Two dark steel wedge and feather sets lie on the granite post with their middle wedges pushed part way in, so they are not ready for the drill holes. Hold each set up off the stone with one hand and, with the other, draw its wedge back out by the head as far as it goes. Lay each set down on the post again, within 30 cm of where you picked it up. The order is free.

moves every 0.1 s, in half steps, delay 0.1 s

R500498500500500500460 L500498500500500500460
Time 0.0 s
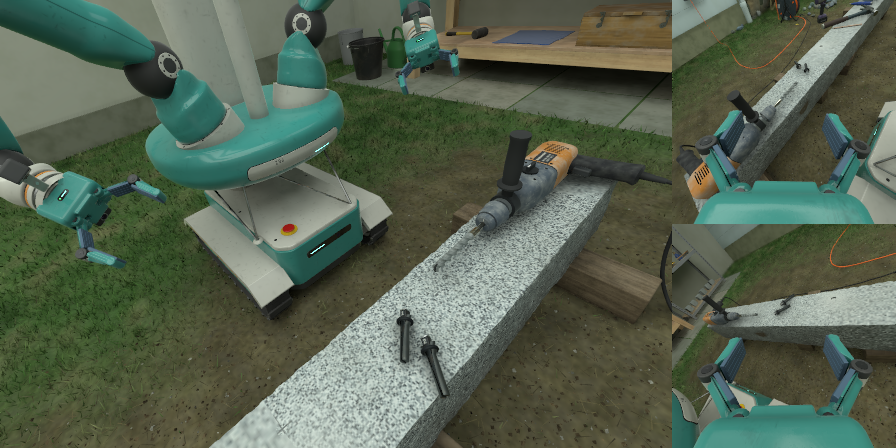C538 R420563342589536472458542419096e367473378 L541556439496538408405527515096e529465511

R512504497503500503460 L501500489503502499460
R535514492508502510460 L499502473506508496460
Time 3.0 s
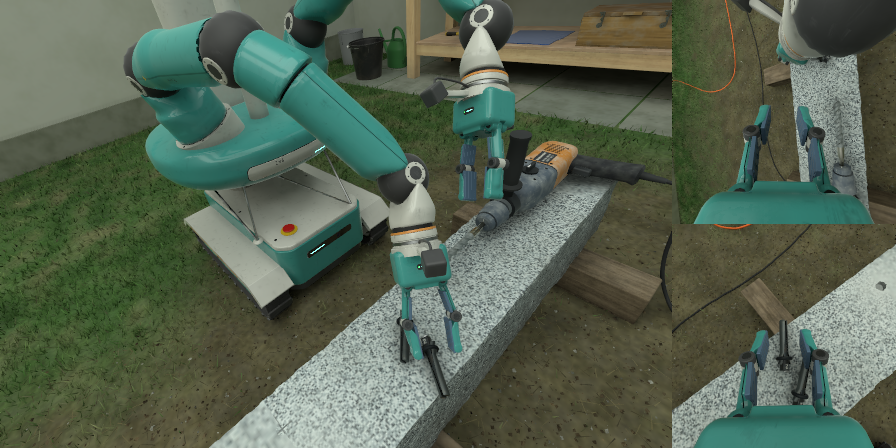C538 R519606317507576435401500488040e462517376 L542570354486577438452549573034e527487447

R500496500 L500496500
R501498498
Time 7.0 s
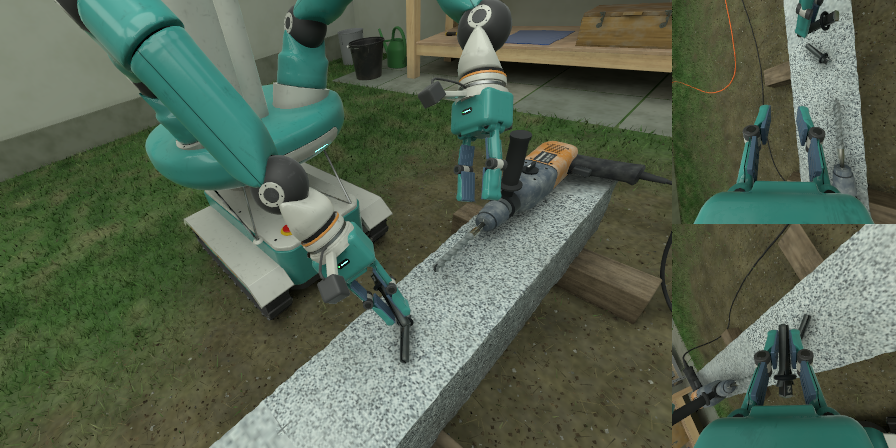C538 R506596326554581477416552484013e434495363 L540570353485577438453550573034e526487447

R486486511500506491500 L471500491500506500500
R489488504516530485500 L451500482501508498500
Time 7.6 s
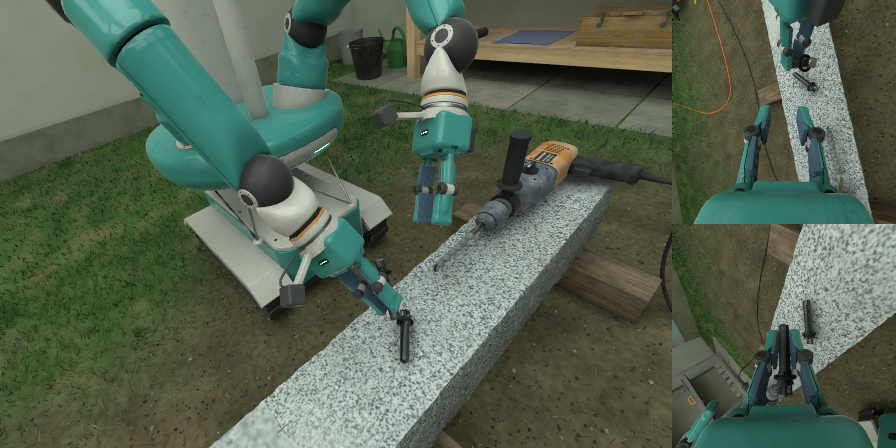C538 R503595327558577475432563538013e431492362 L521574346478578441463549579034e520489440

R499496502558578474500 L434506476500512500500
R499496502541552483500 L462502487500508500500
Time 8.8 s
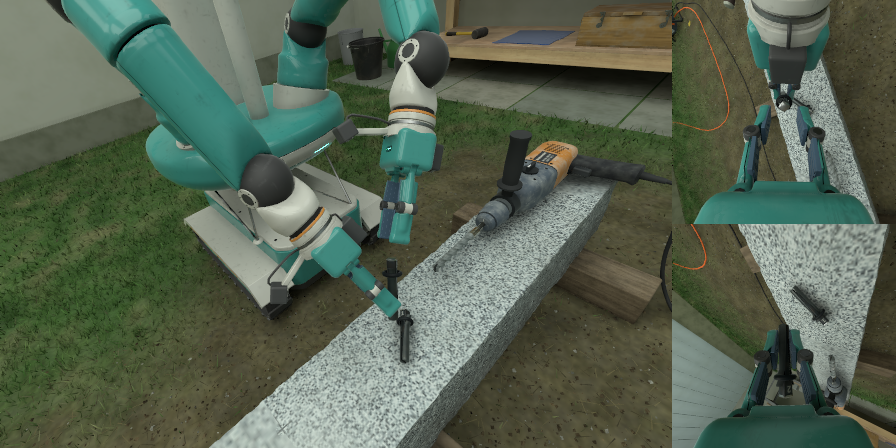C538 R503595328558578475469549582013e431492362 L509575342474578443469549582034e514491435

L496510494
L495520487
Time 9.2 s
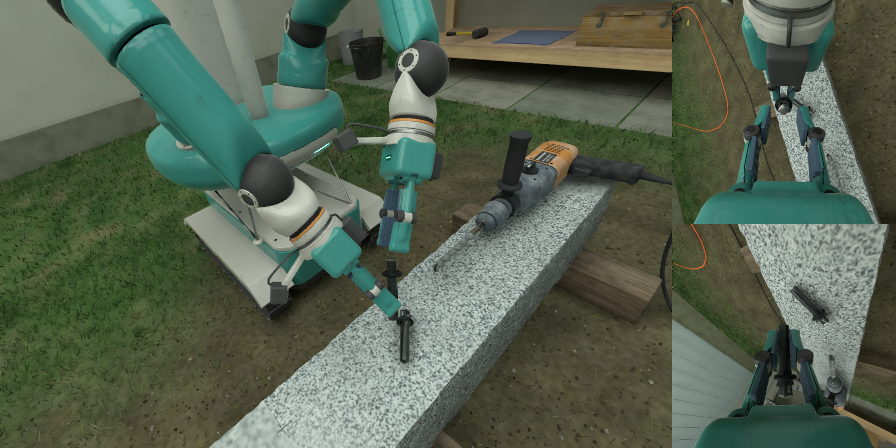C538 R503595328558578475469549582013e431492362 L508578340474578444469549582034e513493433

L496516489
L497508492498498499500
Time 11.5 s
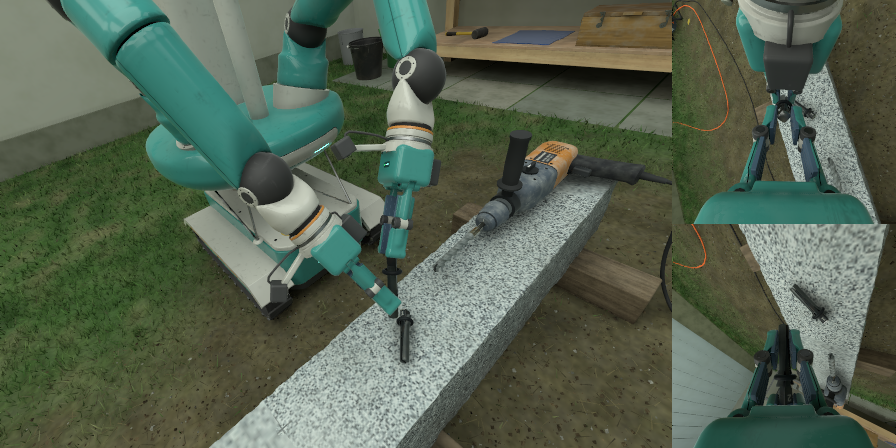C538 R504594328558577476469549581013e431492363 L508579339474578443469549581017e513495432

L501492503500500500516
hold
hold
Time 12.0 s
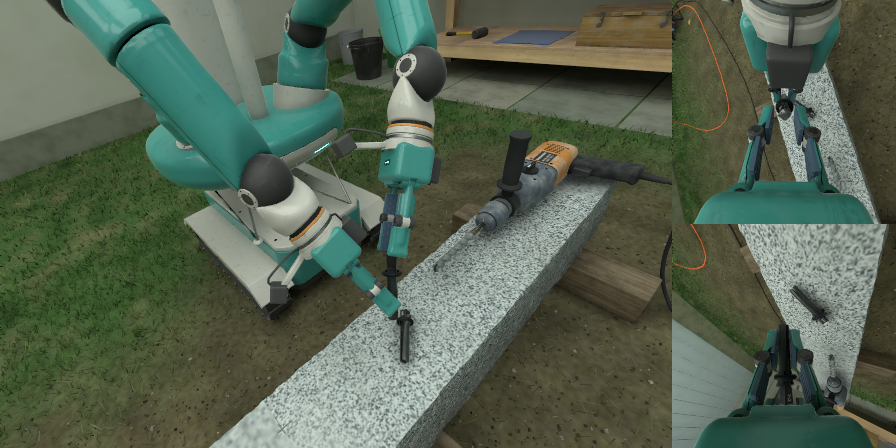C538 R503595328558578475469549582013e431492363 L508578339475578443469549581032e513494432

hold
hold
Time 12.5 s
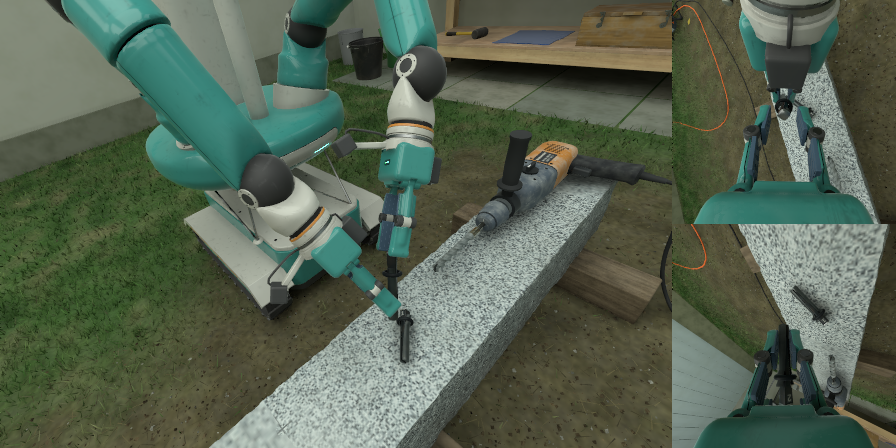C538 R503595328558578475469549582013e431492363 L508579339474578443469549581033e513494432

R496500498497494505500 L558450507
R492506494496488514500 L577452496500500496500
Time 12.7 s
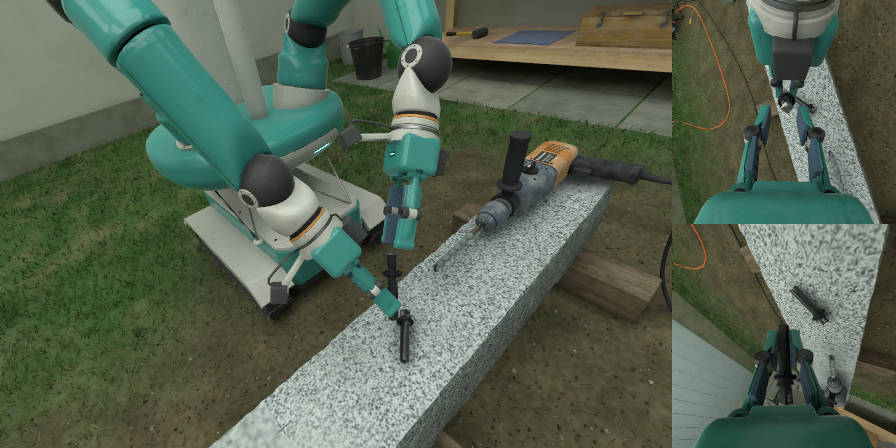C538 R504595328558578475469549581013e431492363 L511575341475578443469550581033e514492434

R492512490493482521500 L589456488498498495500
R489514486489478524500 L588460485498496495500
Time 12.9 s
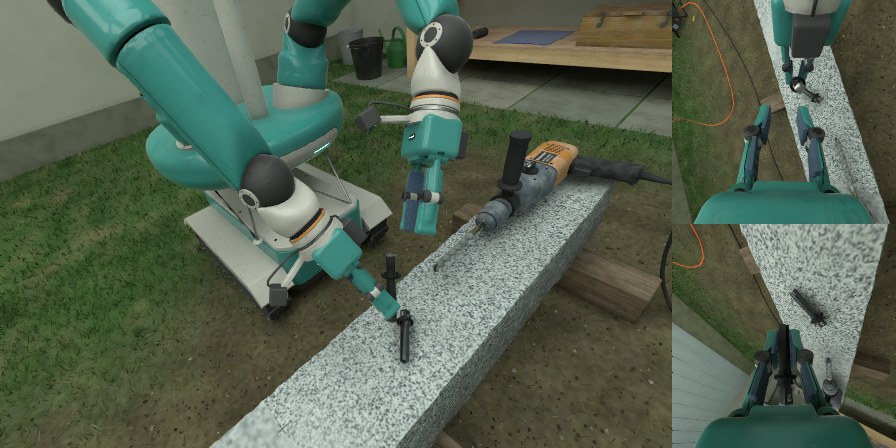C538 R503596327555580477463549579013e431493362 L519570340476578443470550581033e517492436

R487514485486478526500 L576466489497498497500
R486512483485480528500 L559472492497498497500
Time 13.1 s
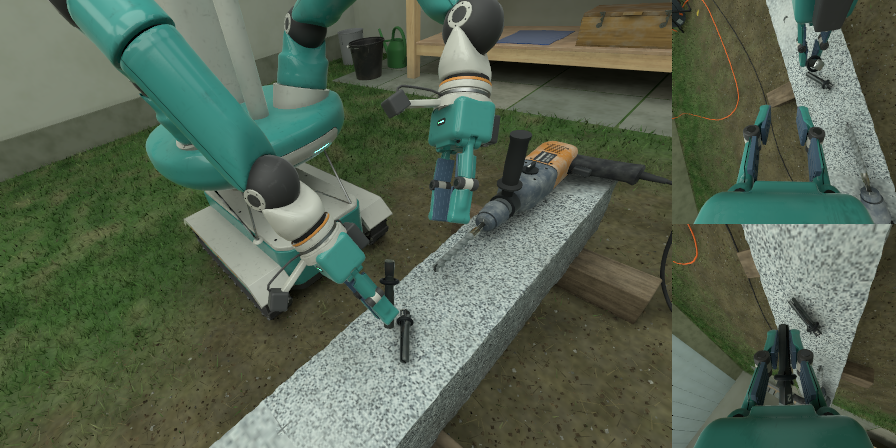C538 R502598326550584478453548574013e433494362 L529566339478578442470551580033e519494436

R487510481482484529500 L532482497
R485512480480484528500
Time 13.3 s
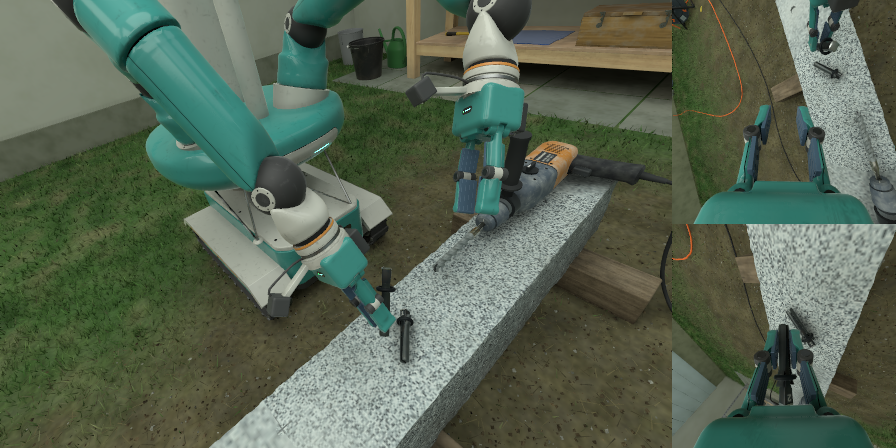C538 R500600323541588476440546565013e435496363 L537563338480578441470553579033e521498436

R485510480480484528500 L498496499
R486510483480486528500
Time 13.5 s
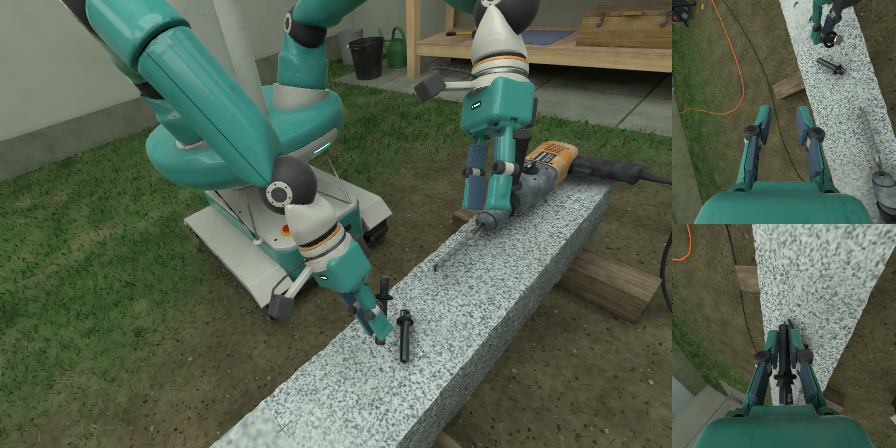C538 R499601322535590473434544560013e436496363 L537563338480578441470553579033e521498436

R488510483480486528500
R488510483480486528500
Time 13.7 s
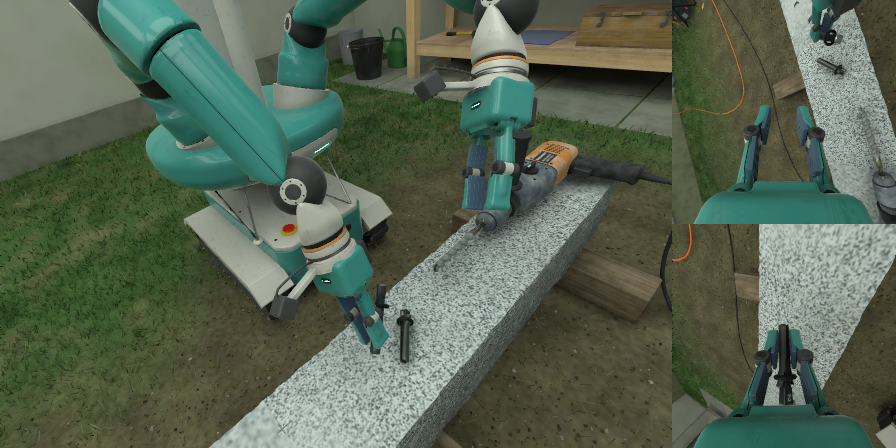C538 R497603320527591468426541553013e439498364 L537562338480578441470553579033e521498436

R487510485480488528500
R488510483480488528500
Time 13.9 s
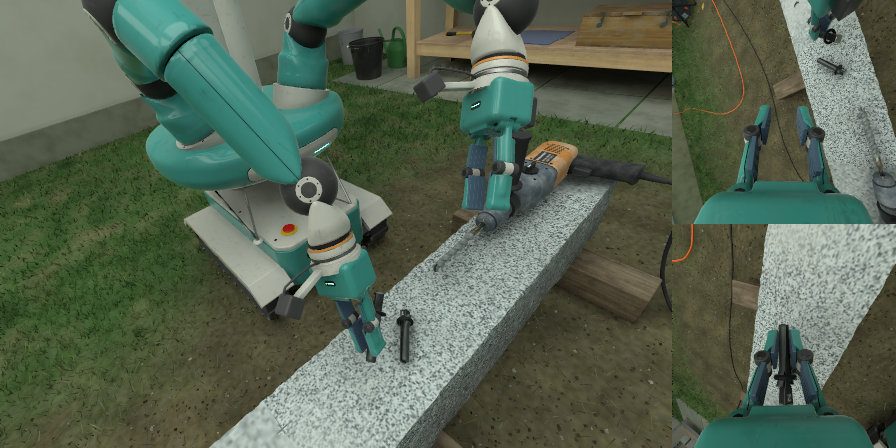C538 R496605318519591463419536546013e441500364 L537562338480578441470553579033e521497436

R487512485480488528500
R489512486480488528500
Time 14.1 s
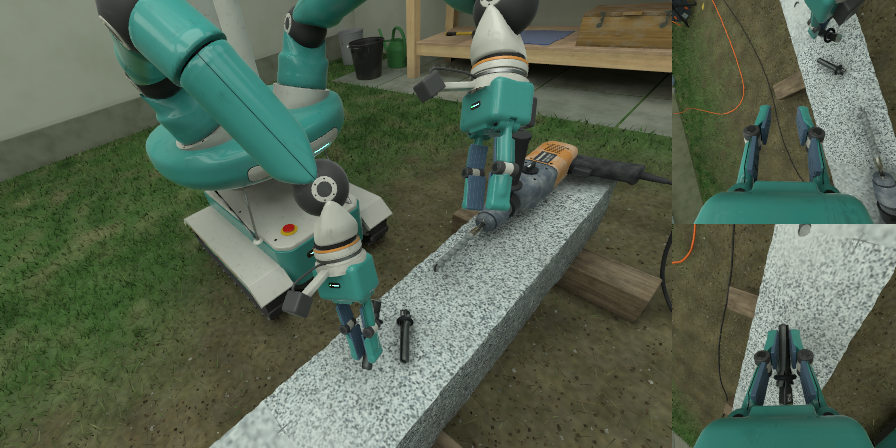C538 R494606315510589455412529538013e445503365 L537562338480578441470553579033e521497436

R491512487481488531500
R490514489481488531500
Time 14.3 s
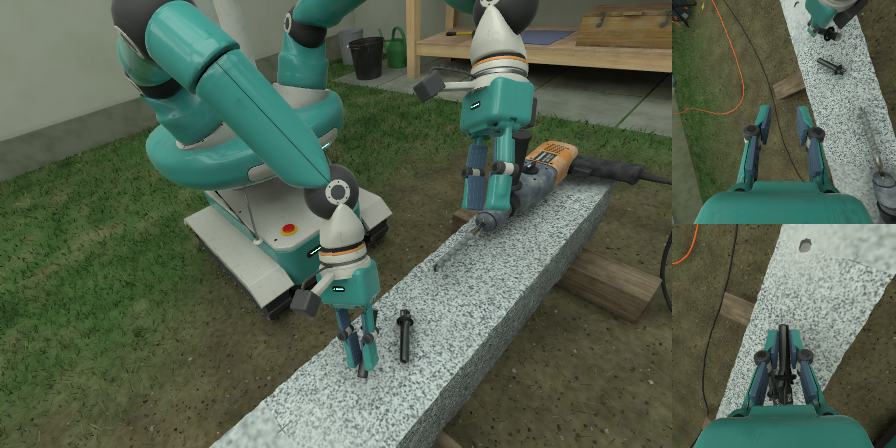C538 R493608314504587451409524534013e446505366 L537562338480578441470553579033e521497436

R490516489482488529500
R492518490484488526500
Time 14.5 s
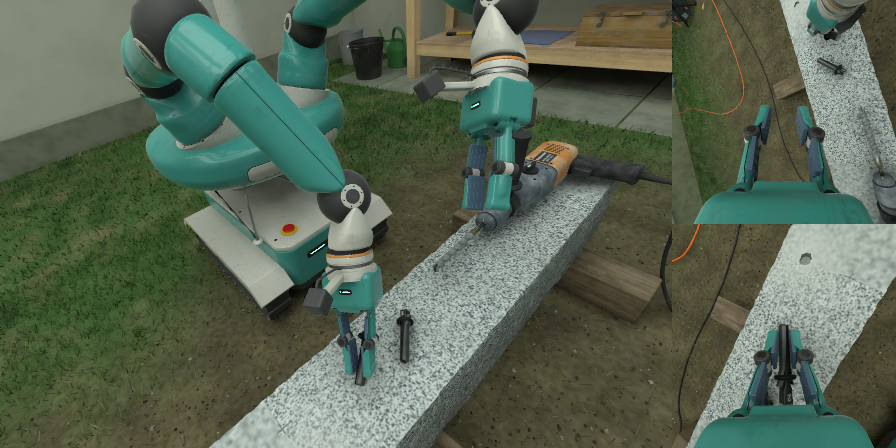C538 R492610313495582443405513527013e451511367 L537562338480578441470553579033e521497436

R494522493486490520500
R495524496489492515500
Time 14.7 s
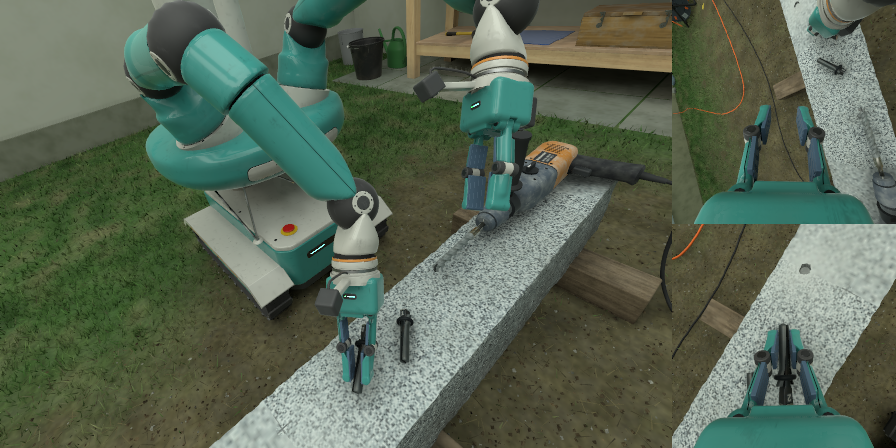C538 R491612311491579440403507523013e452513367 L537562338480578441470553579033e521497436

R497520497493496510500
R496514498
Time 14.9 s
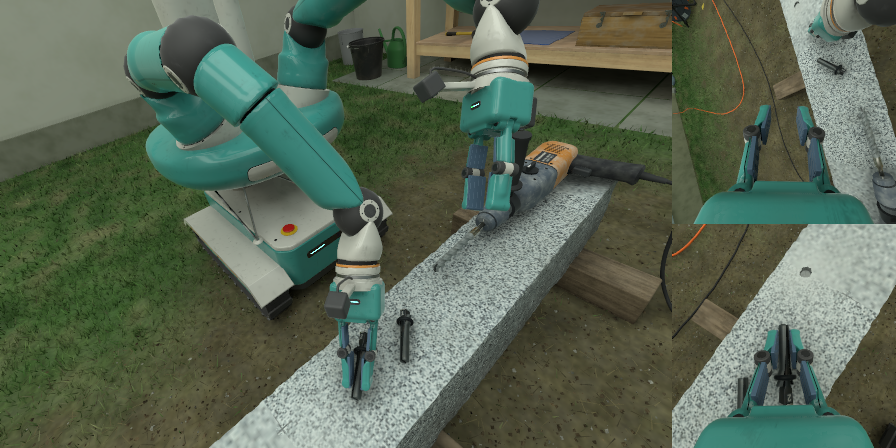C538 R491616311488575435402501520013e454519368 L537562338480578441470553579033e521497436

R497506501
R500500500500500500500
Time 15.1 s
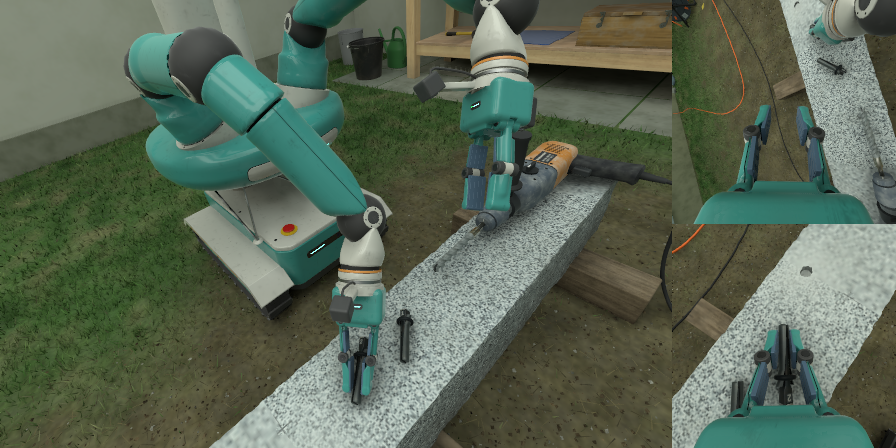C538 R491617311487575435402500520013e454520368 L537562338480578441470553579033e521497436

hold
hold
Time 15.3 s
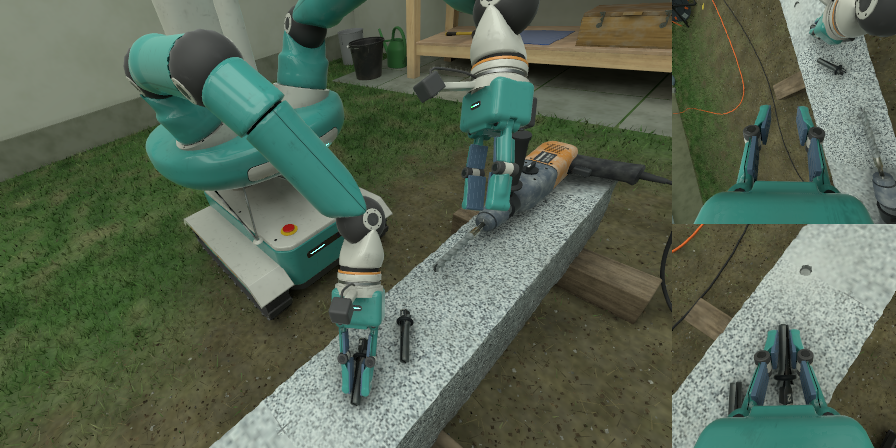C538 R490617311487575435402500520013e454520368 L537562338480578441470553579033e521497436

R499496502500500500522
hold
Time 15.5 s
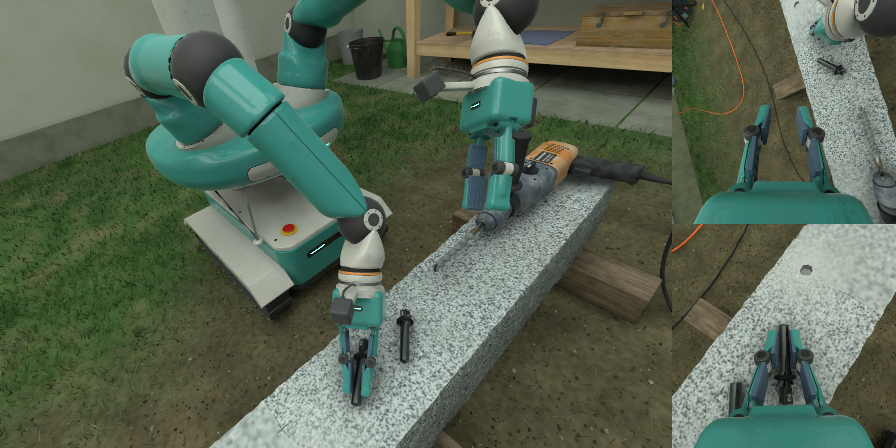C538 R491618311487575435402500520013e454520368 L537562338480578441470553579033e521497436

hold
hold
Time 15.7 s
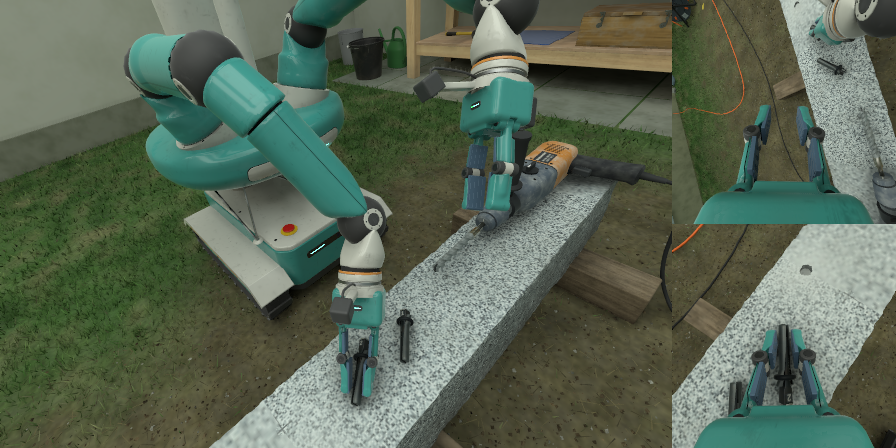C538 R491617311487575435402500520029e454520368 L537562338480578441470553579033e521497436

hold
hold
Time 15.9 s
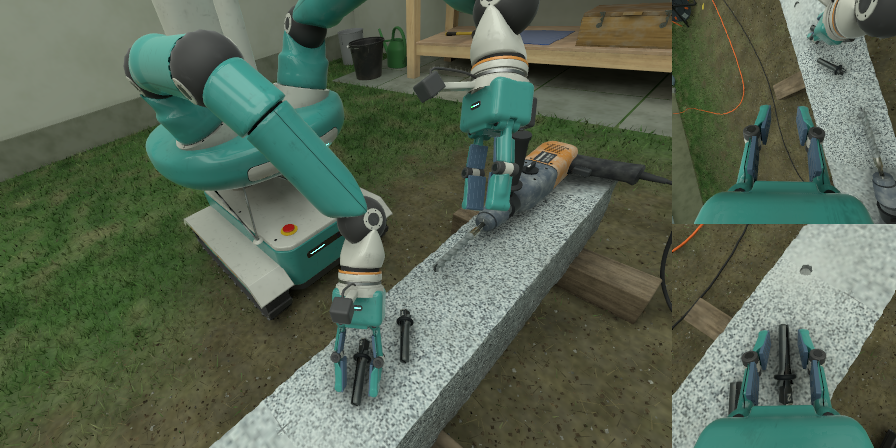C538 R491618311487575435402500520036e454520368 L537562338480578441470553579033e521497436

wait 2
R502482505
R508466512
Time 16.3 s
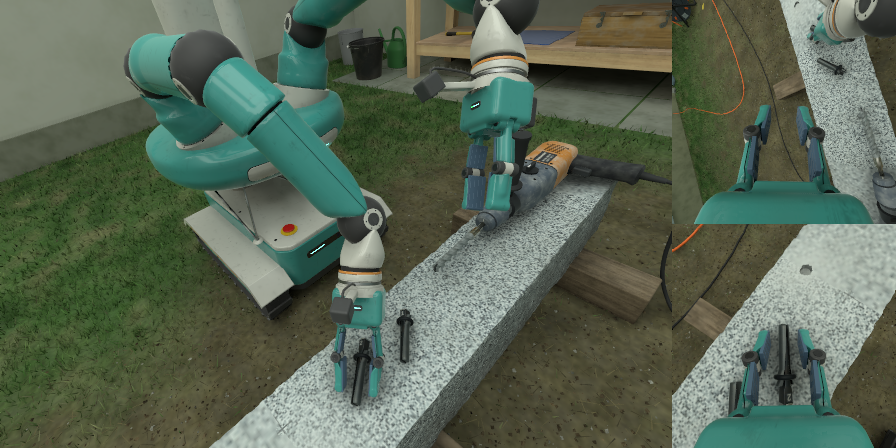C538 R491617311487575435402500520035e454519368 L537562338480578441470553579033e521497436

R521452525503498499500
R537452539507496499504
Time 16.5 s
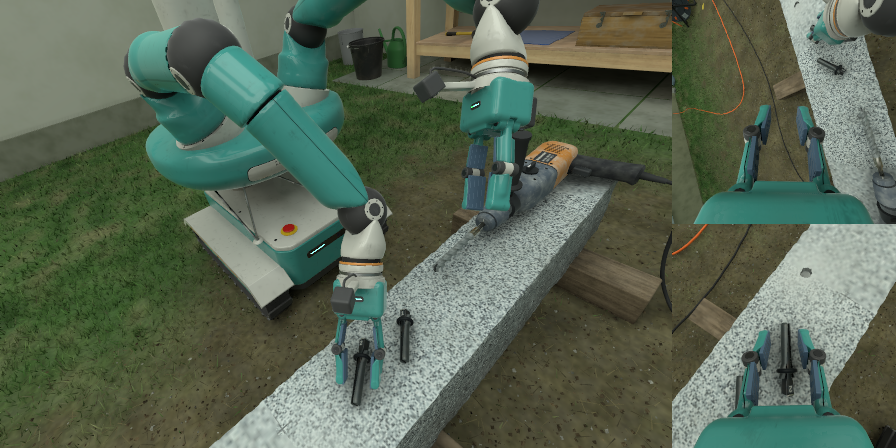C538 R492613313487575435402500519035e454517369 L537562338480578441470553579033e521497436

R560464556507496499500
R574480565507496499500
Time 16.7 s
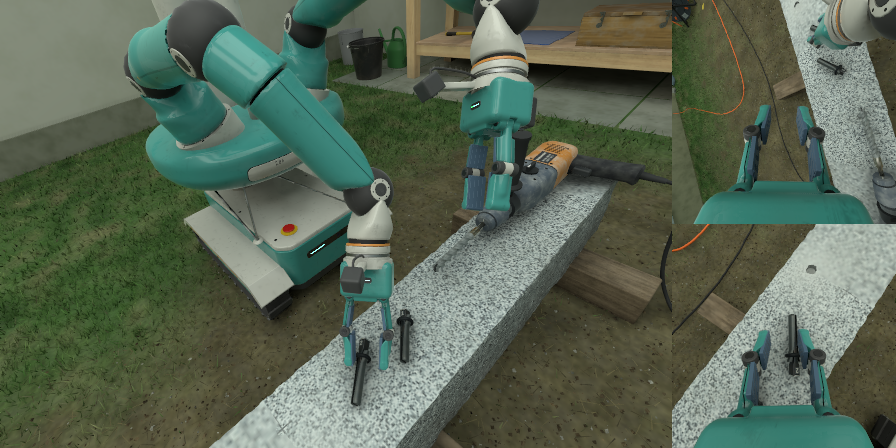C538 R497608317489577437402500518036e456512371 L537562338480578441470553579033e521497436

R569488560507496499500
R553486547507498499500
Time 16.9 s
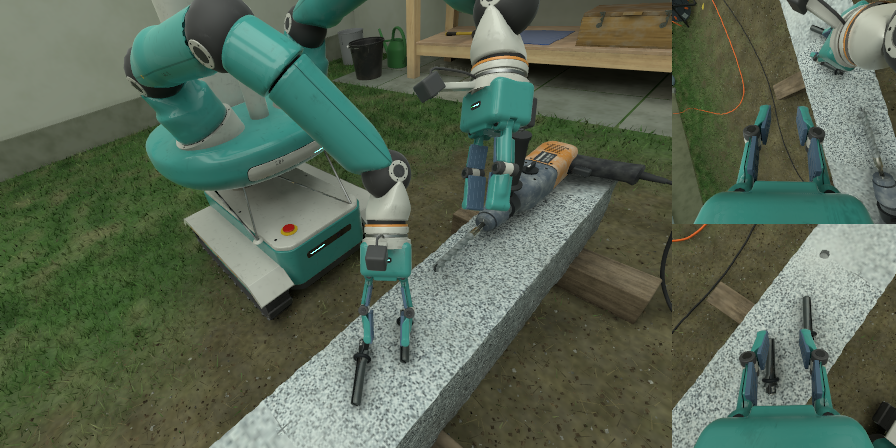C538 R505607325490578439401500516039e460511375 L537562338480578441470553579033e521497436

R529490524
R509494509
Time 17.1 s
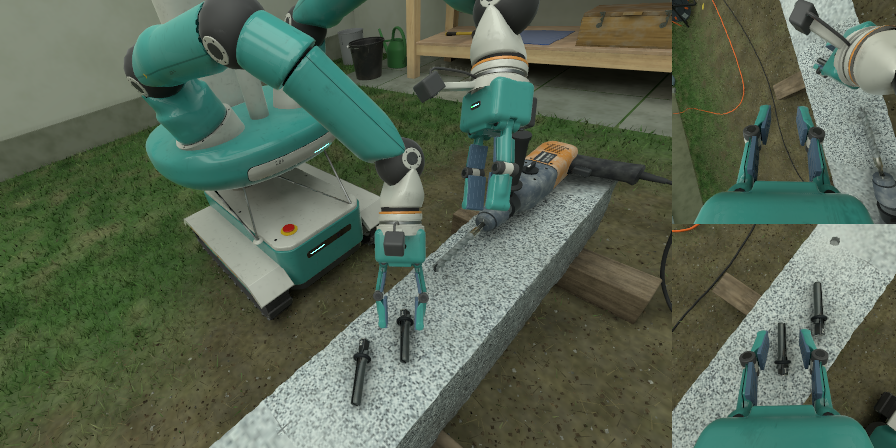C538 R510606329491580440401500516039e463511379 L537562338480578441470553579033e521497436

hold
hold
R499518493
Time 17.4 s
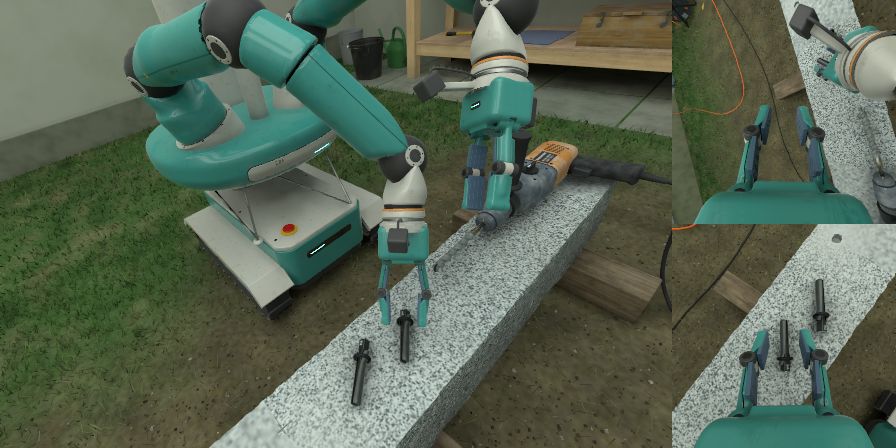C538 R510606329490580441401500516039e464511380 L537562338480578441470553579033e521497436

R498540486
R497548483
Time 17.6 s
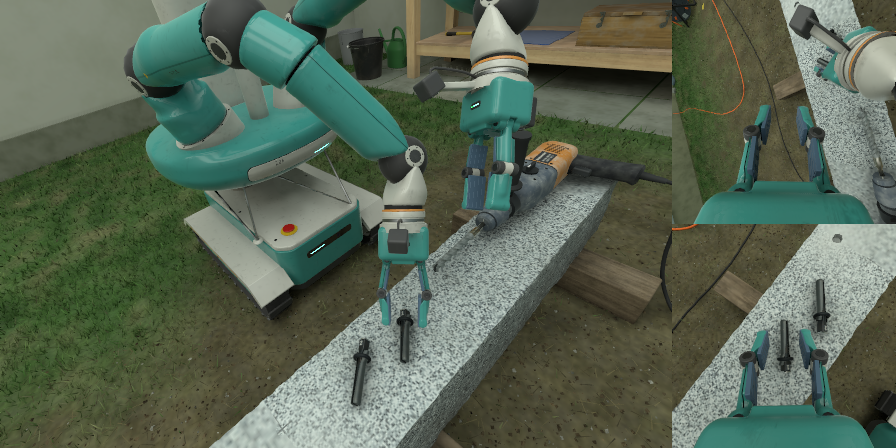C538 R510607329491580441401500516039e464513379 L537562338480578441470553579033e521497436

R498538486
R498528490
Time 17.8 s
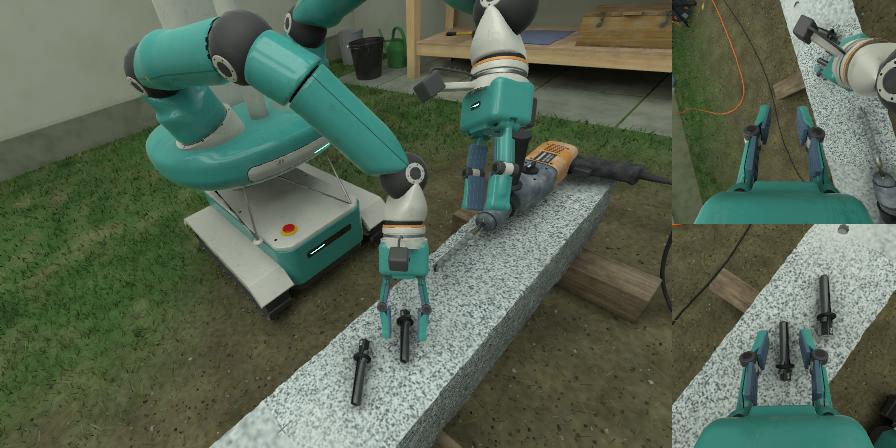C538 R510613327490580441401500516039e465518379 L537562338480578441470553579033e521497436

R499518493
R499506497
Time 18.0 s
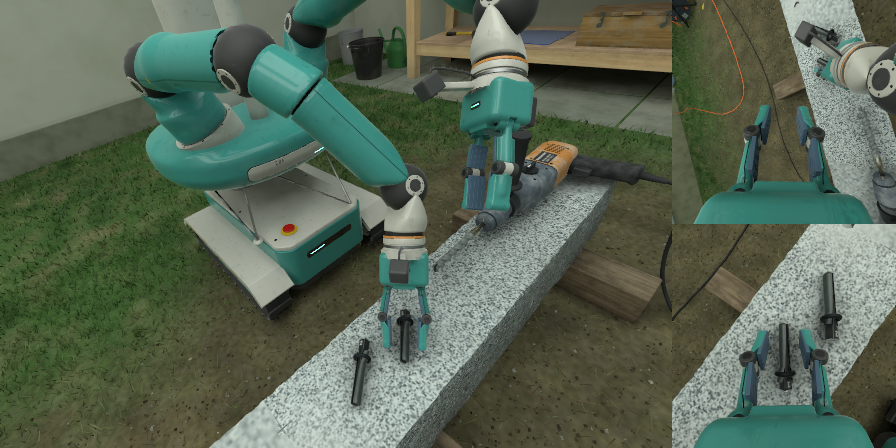C538 R510617326490580441401500516039e465522378 L537562338480578441470553579033e521497436

hold
hold
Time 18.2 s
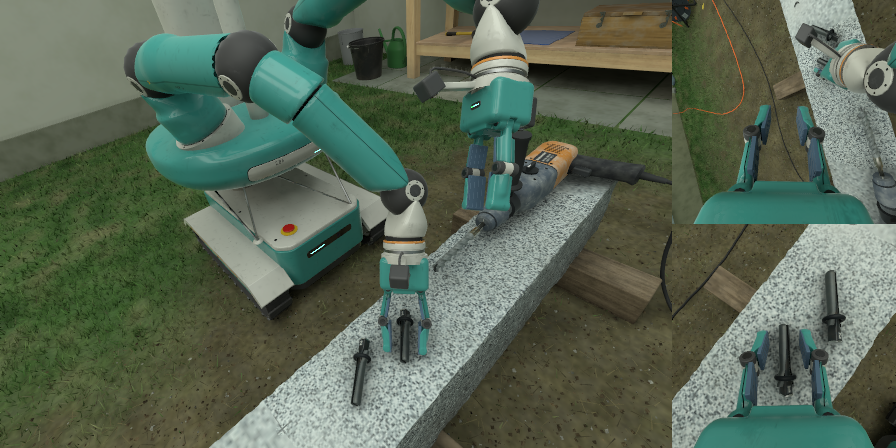C538 R509618325490580441401500516039e465523378 L537562338480578441470553579033e521497436

R500498500500498500460
hold
